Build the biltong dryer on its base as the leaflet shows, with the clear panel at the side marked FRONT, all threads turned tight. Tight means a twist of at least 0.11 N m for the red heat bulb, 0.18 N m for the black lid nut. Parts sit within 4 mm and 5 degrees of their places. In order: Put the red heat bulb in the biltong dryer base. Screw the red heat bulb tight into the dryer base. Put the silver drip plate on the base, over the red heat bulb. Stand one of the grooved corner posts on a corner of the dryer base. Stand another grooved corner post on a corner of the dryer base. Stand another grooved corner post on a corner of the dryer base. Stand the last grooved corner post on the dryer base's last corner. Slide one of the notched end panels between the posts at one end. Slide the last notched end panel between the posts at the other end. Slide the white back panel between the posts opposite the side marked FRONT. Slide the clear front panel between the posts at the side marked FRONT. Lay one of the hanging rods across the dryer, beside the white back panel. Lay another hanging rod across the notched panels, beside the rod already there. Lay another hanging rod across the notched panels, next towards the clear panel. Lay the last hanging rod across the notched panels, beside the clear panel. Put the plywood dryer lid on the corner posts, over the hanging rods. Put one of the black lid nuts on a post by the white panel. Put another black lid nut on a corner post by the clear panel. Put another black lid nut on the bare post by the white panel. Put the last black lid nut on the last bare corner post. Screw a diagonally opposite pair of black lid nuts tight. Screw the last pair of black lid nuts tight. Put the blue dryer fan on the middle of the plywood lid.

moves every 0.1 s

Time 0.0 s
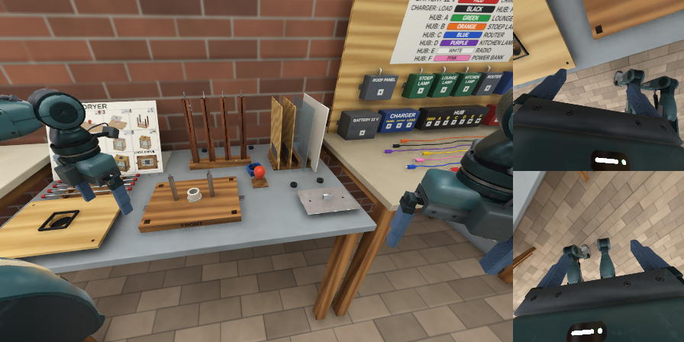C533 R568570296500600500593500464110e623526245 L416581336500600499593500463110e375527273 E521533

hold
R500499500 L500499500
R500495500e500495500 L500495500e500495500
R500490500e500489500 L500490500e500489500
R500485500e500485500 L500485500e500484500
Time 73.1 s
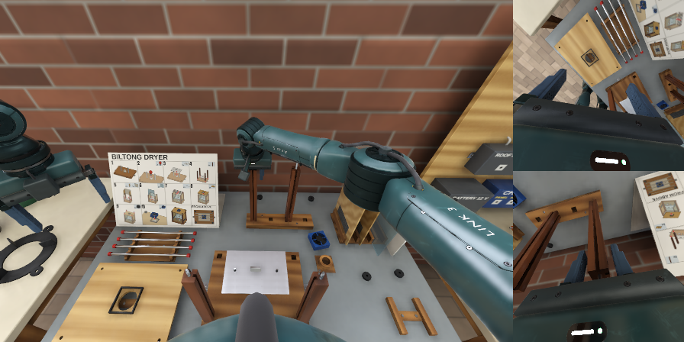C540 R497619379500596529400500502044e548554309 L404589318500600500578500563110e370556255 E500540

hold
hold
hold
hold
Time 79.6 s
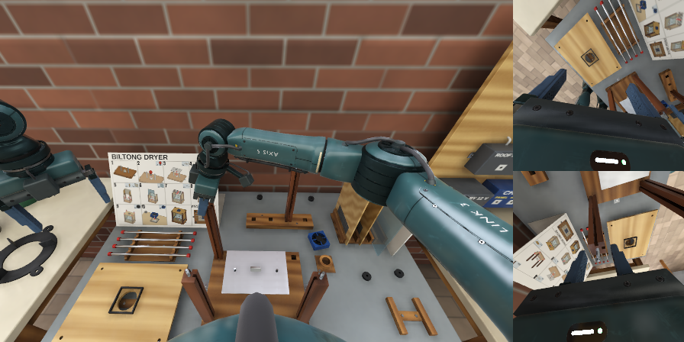C540 R465606337471596500498500400044e551552309 L404589318500600500578500563110e370556255 E500540

R510453504500493498500
R521465509500486496500
R534482516501478494500
R544493522501471492500
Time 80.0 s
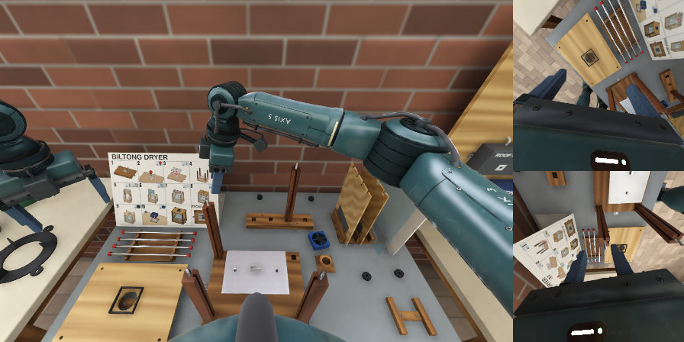C540 R474591341476597496518500402044e554543310 L404589318500600500578500563110e370556255 E500540

R550499525503467491500
R552501526504465491500
R552501527506465491500
R551500528507466492500
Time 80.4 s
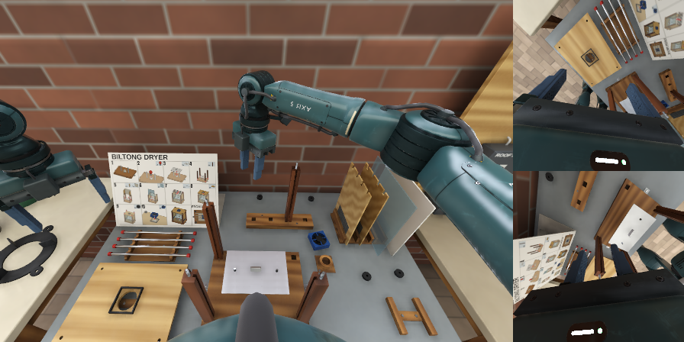C540 R499591354494600495569500427044e560540310 L404589318500600500578500563110e370556255 E500540

R551500528507466493500
R552500529508465494500
R550500529509465495500
R546500528509467497500
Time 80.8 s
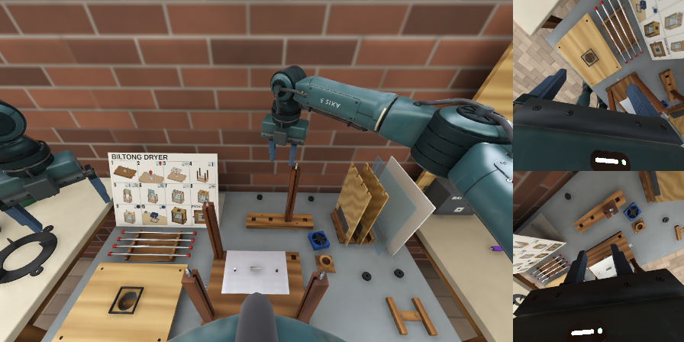C540 R521591367502600506596500471044e570538309 L404589318500600500578500563110e370556255 E500540

R539503523507472498500
R530507517506479499500
R517513511504487499500
R507516505502494499500
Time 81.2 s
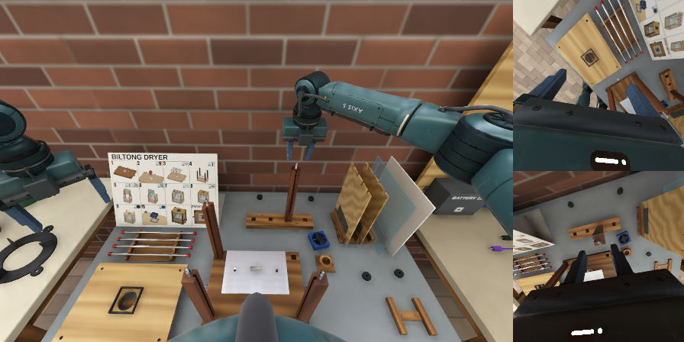C540 R532595373501599514600500498044e579540307 L403589318500600500578500563110e370556255 E500540

R502512502
hold
hold
hold
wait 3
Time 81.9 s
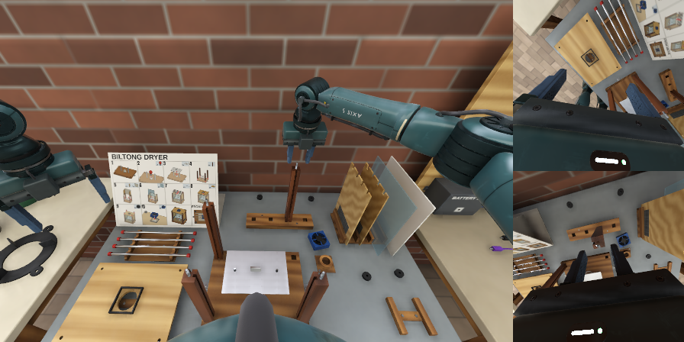C540 R532597374501599514600499499044e579541307 L404589318500600500578500563110e370556255 E500540

R500510501500501501500
R500520503
R500528505500501500500
R500531505500501500500
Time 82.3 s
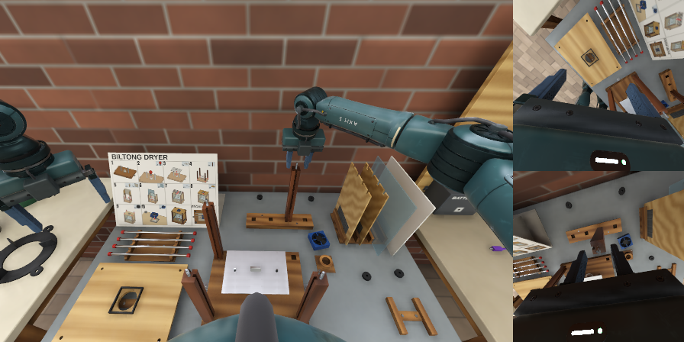C540 R532604375500599514600500498044e578545307 L404589318500600500578500563110e370556255 E500540

R500531505
R500529505
R500523504
R500515502
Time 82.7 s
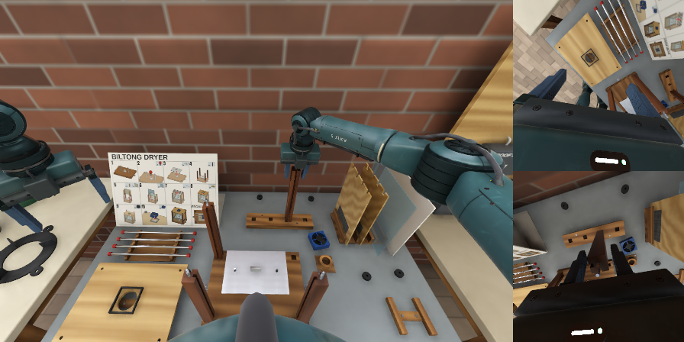C540 R532617377500599514600500497044e574551308 L404589318500600500578500563110e370556255 E500540

R500508501
hold
hold
R500500500500500500468
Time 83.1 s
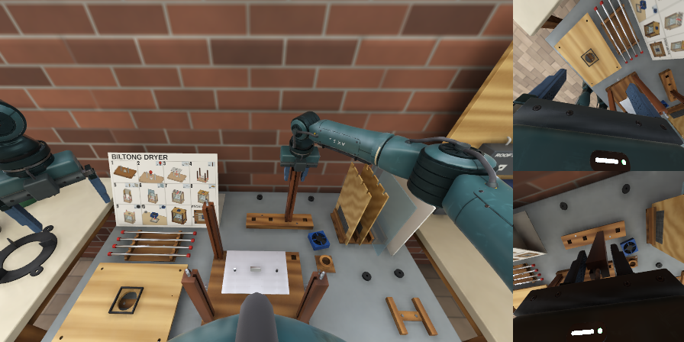C540 R532619377500599514600500497044e574552308 L404589318500600500578500563110e370556255 E500540

hold
hold
hold
hold
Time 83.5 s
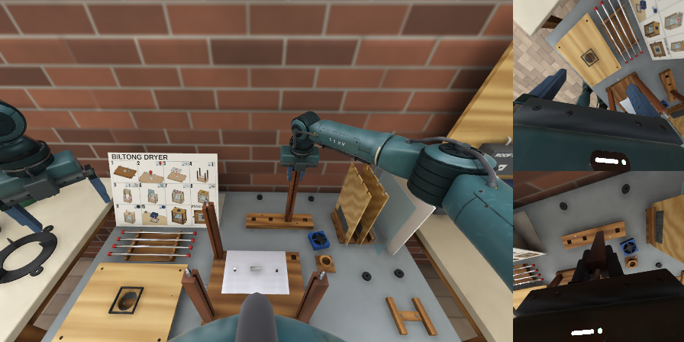C540 R532619377500599514600500497026e574552308 L404589318500600500578500563110e370556255 E500540

hold
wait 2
R500486500
R500474498
R500472491
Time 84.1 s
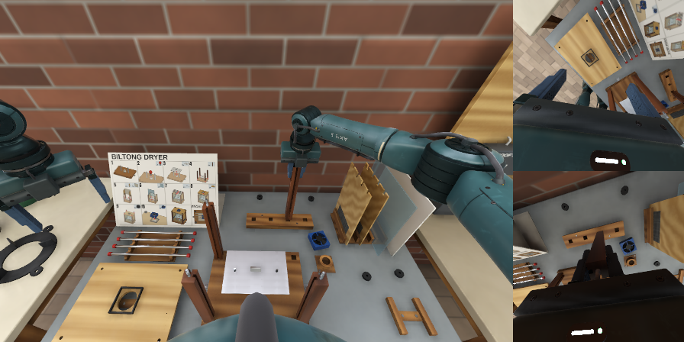C540 R532613377500599515600500497026e575549308 L404589318500600500578500563110e370556255 E500540

R500480481
R500489466
R501498451500499500500
R501501443
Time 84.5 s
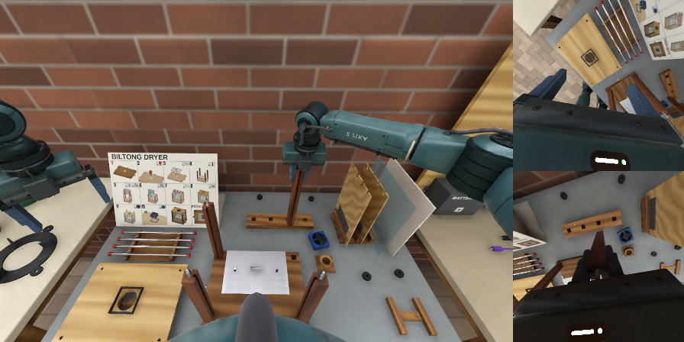C540 R532608363500599515600500498026e588546304 L404589318500600500578500563110e370556255 E500540

R501501441
R500502448
R500504458
R500509472
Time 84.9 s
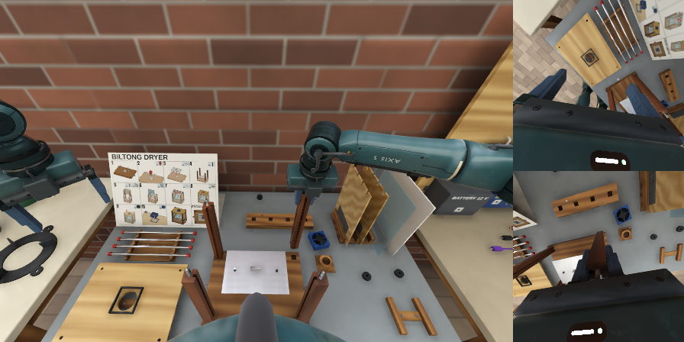C540 R532609340500599515600501498026e599546298 L404589318500600500578500563110e370556255 E500540

R500513487
R500510495
hold
hold
hold
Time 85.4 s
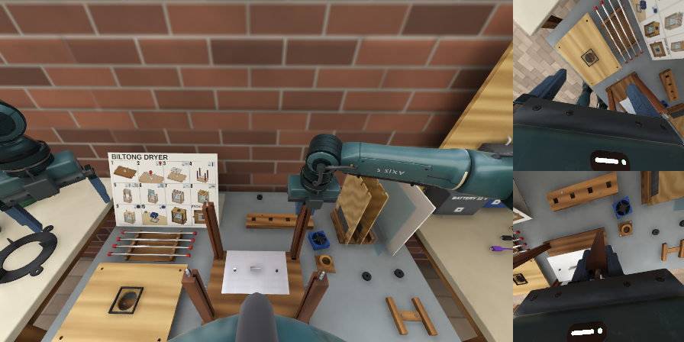C540 R532612336500599515600501498026e600548297 L404589318500600500578500563110e370556255 E500540

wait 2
R500501501
R501503501
R501505501
R501505501
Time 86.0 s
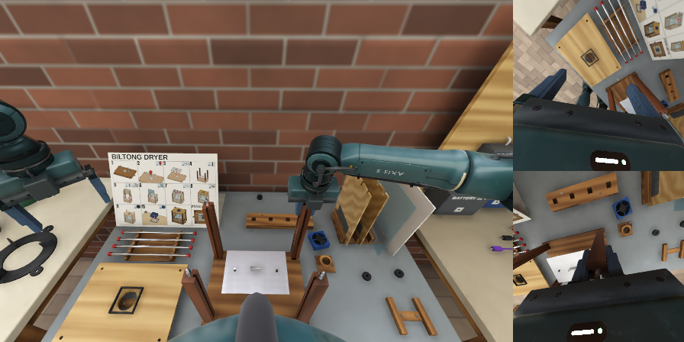C540 R533613337500599515600501498026e600549297 L404589318500600500578500563110e370556255 E500540

R500505500
R500505500
R500505500
R500505500
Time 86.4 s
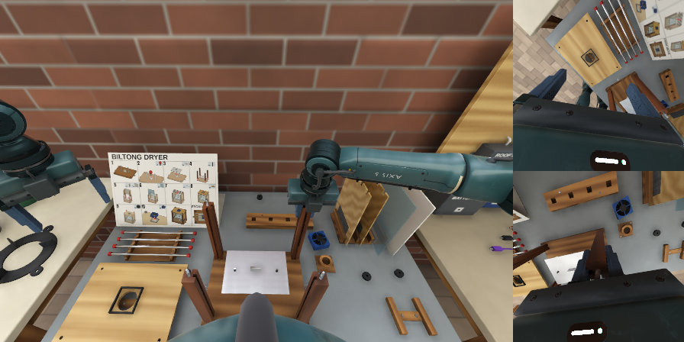C540 R533616337500599514600501498026e600550297 L404589318500600500578500563110e370556255 E500540

R500505500
R500505500
R500505500
R500505500
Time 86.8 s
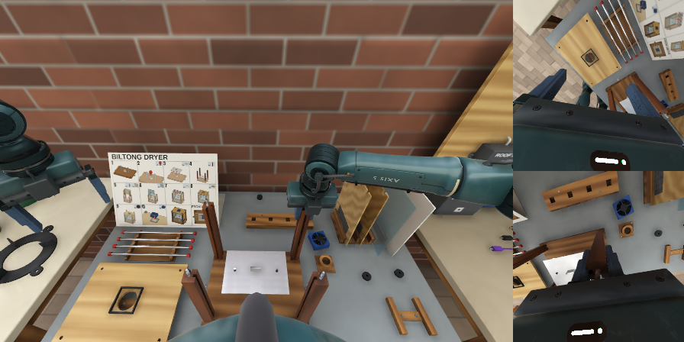C540 R533618337500599514600501498026e600551297 L404589318500600500578500563110e370556255 E500540

R500504500
R500503500
R500500500
hold
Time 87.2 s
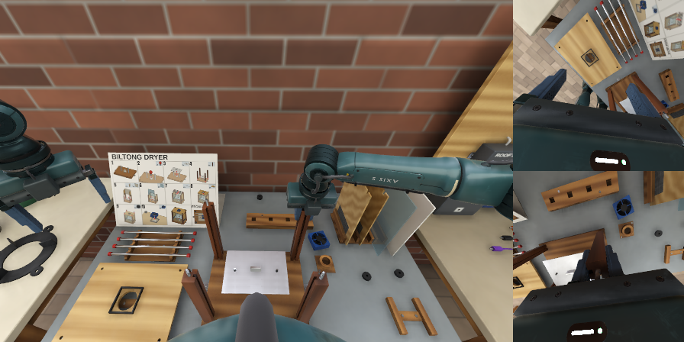C540 R533618337500599514600500498026e600551297 L404589318500600500578500563110e370556255 E500540

hold
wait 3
R500500500500500500518
hold
hold
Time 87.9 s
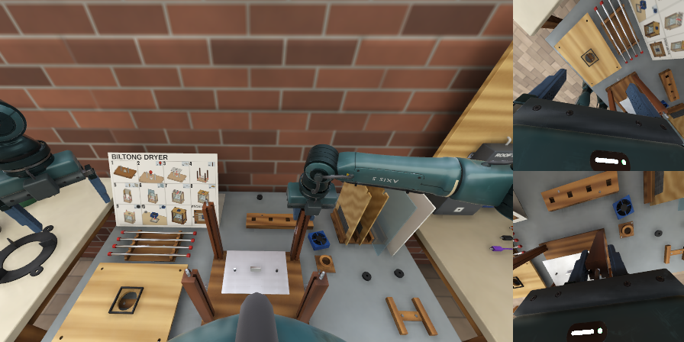C540 R533618337500599514600500498034e600551297 L404589318500600500578500563110e370556255 E500540

hold
hold
hold
R500486500
R500470500
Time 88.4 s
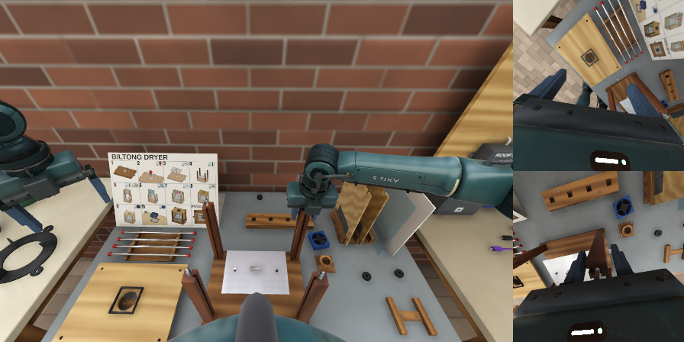C540 R533616337500599514600501498044e600550297 L404589318500600500578500563110e370556255 E500540

R500454501
R501447501
R506452504
R514463509498500500480
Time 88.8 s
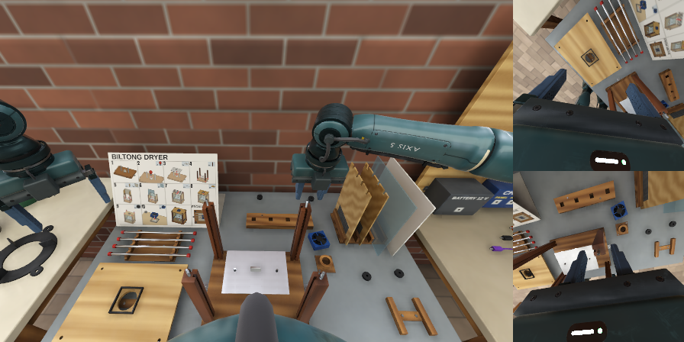C540 R534596338500599515600500498044e602541297 L404589318500600500578500563110e370556255 E500540

R528480518497500500500
R541493526496500500500
R547501530496500500500
R551503532496499500500
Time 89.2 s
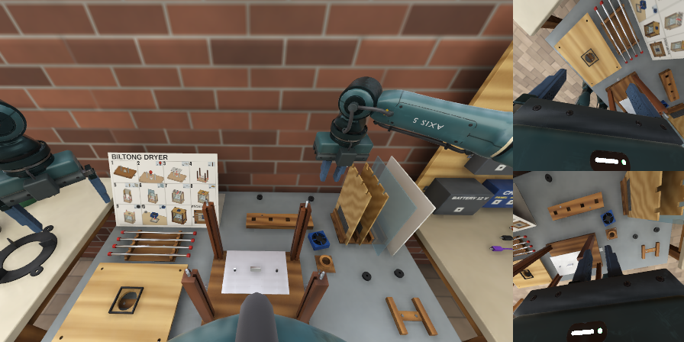C540 R550591348500600509600500498024e606539293 L404589318500600500578500563110e370556255 E500540

R552503533496499499500
R552503533496500499500
R549504532496500500500
R546506530497500500500
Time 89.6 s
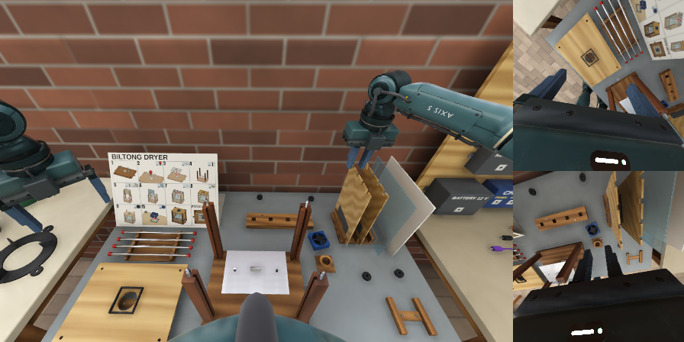C540 R572592362500600502600500499024e606540294 L404589318500600500578500563110e370556255 E500540

R537515523498500499500
R525524516498500499500
R513526509
R504521504
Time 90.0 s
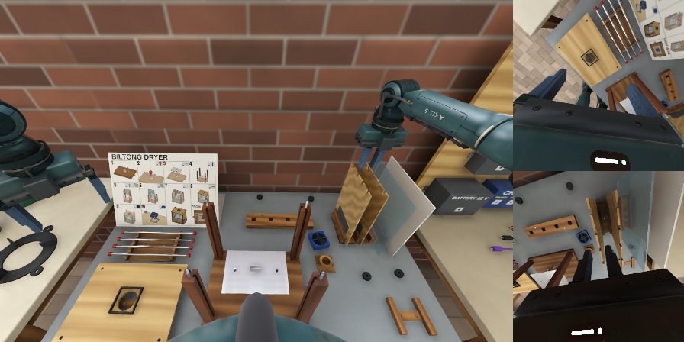C540 R584600370500600499600500499024e601543297 L404589318500600500578500563110e370556255 E500540

R500512501
R500504500
hold
hold
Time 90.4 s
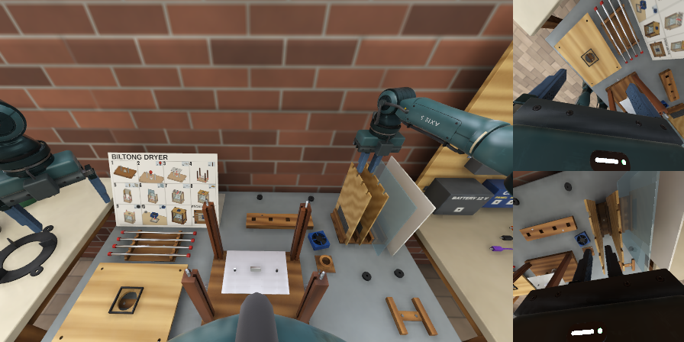C540 R584604370500600499600500499024e601545297 L404589318500600500578500563110e370556255 E500540

hold
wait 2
R498513500500500499500
R497527500500500498496
R498534500
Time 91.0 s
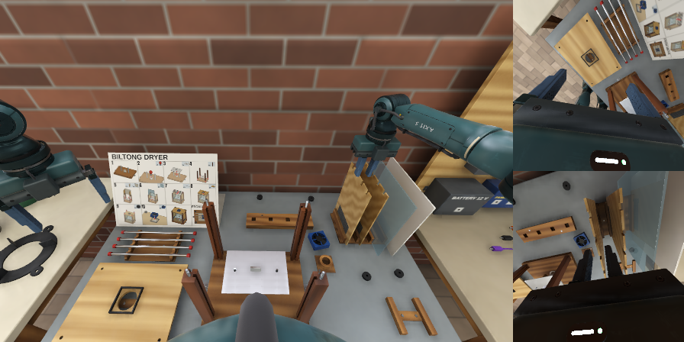C540 R584608370501600499600499499024e600547297 L404589318500600500578500563110e370556255 E500540

R500534500
R500529500
R500522500
R500512500
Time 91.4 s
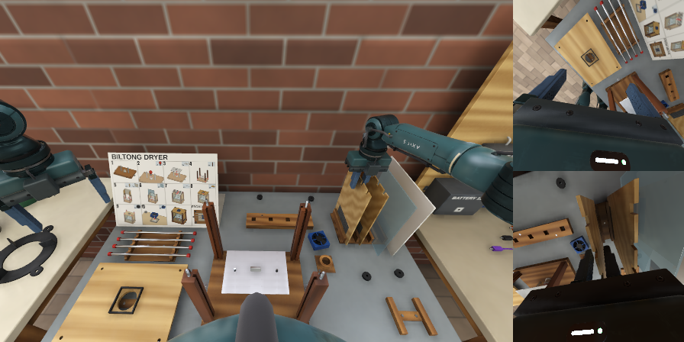C540 R584622370502600499600498499020e598553298 L404589318500600500578500563110e370556255 E500540

hold
hold
R501500500500500500480
hold
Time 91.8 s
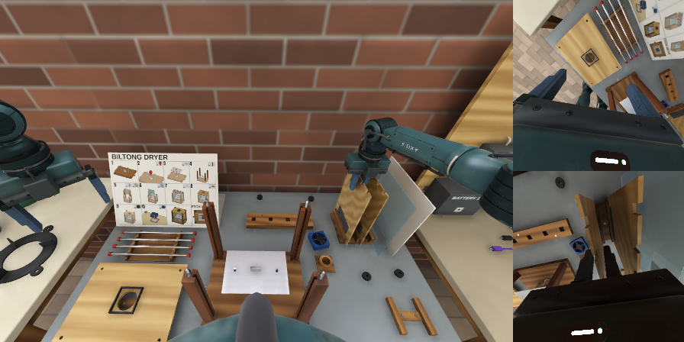C540 R584623370502600499600498499020e598553298 L404589318500600500578500563110e370556255 E500540

R500500500
hold
hold
hold
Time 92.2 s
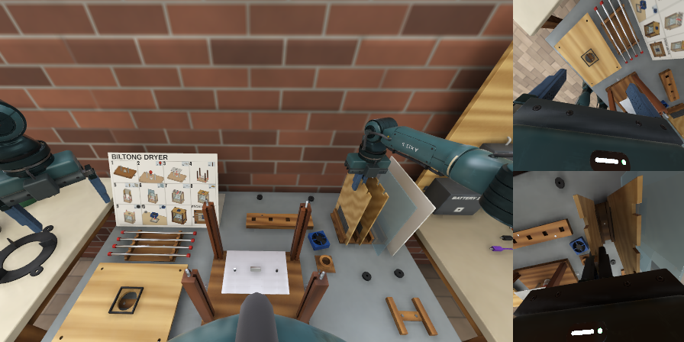C540 R584623370502600499600498499004e598553298 L404589318500600500578500563110e370556255 E500540

R500486500
R499470500
R497453498
R495444494
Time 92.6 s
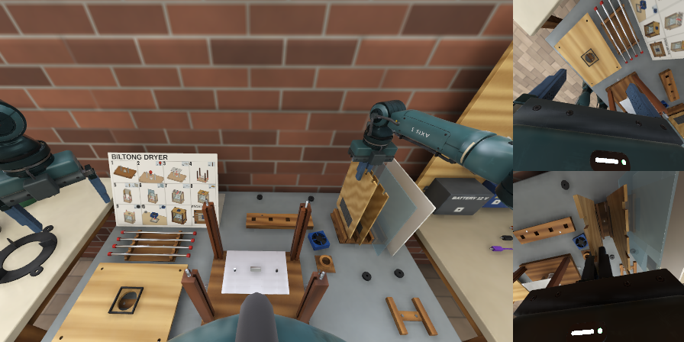C540 R583608369502600499600498499004e600548297 L404589318500600500578500563110e370556255 E500540

R492442486e515472492
R489444479e517473487
R487446475
R486446474
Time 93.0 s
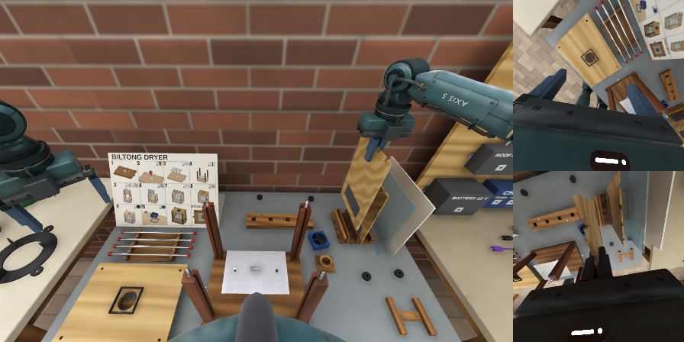C540 R578584360502600500600498499004e607537293 L404589318500600500578500563110e370556255 E500540

R486446473
R486446474
R486447474e503475492
R484447473e502465488
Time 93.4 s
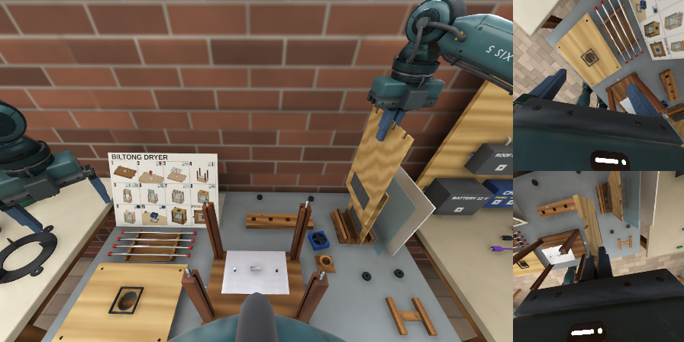C540 R572560349502600500600498499004e610527288 L404589318500600500578500563110e370556255 E500540

R478451470e499458486
R471457467e496460486
R464467464e494468489
R458478463500500501500e493479495
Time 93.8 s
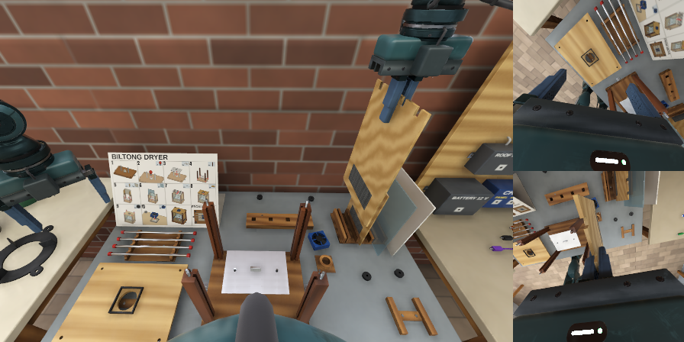C540 R561544336502600500600498498004e608510283 L404589318500600500578500563110e370556255 E500540

R453488463e491485500
R451495464e487487504
R454498466499500501500e485488505
R459500470e485489506
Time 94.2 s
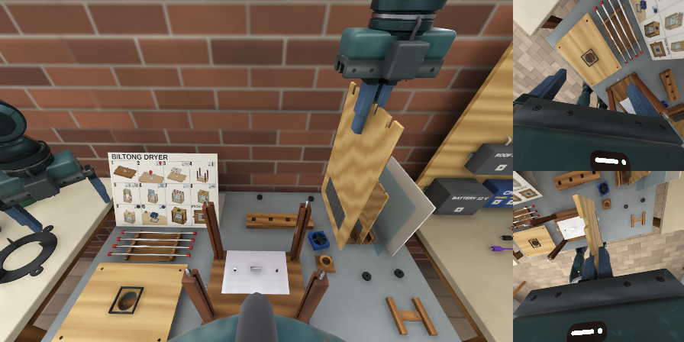C540 R541541320502600500600498498004e603504284 L404589318500600500578500563110e370556255 E500540

R470507478e489494506
R481516487e494501505
R491520494e499506504
R497519499e502507503
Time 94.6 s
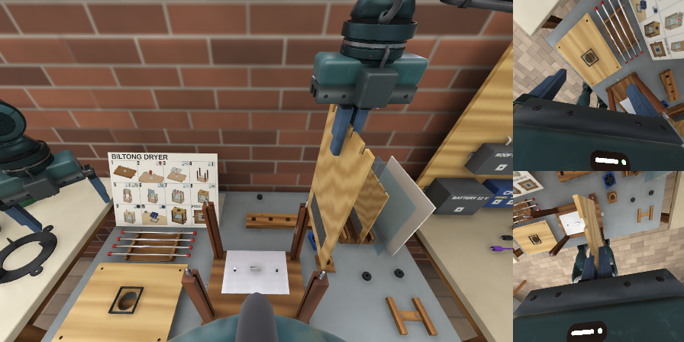C540 R532547313501600499600499498004e600504286 L404588318500600500578500563110e370556255 E500540

R500512500
R500504500
hold
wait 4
R500501500
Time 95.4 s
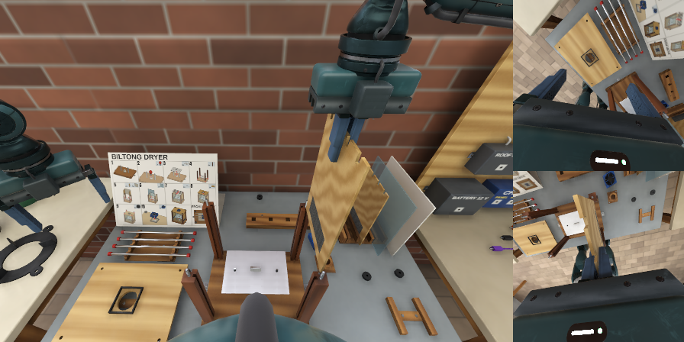C540 R532549314501600499600499498004e601505286 L404588318500600500578500563110e370556255 E500540

R500503501
R500505501
R500506500
R501506500
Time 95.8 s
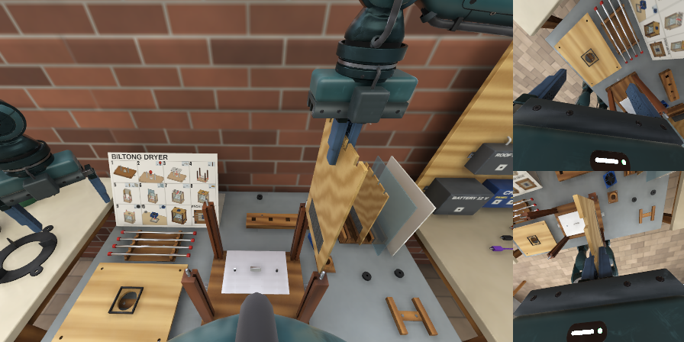C540 R532551314501600499600499498004e601506287 L404588318500600500578500563110e370556255 E500540

R500505500
R500504500
hold
hold
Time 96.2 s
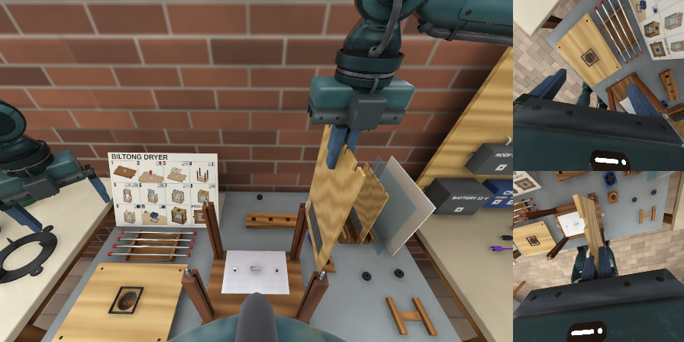C540 R532553314501600499600499498004e601507287 L404588318500600500578500563110e370556255 E500540

hold
R500512500
R500526500
R500538500e504514505
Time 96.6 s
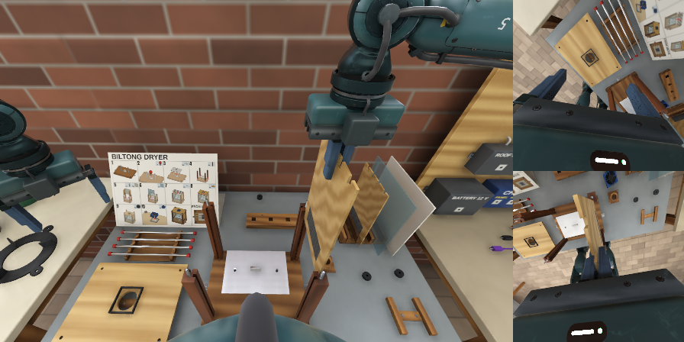C540 R532561314501600499600499498004e602509288 L404588318500600500578500563110e370556255 E500540

R500545500e504516506
R500548500e503518507
R500549500e501520508
R500548500e500520508
